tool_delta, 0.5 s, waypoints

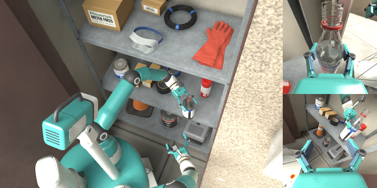R 21 1428 539, -25 35 90, 87 -34 37, 96. L 119 1463 755, 55 23 -80, -83 0 -56, 67. Camera 2299, -10 86 50, 99 12 0

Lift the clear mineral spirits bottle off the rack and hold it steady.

R411521571460513541500 L494555550479500505496
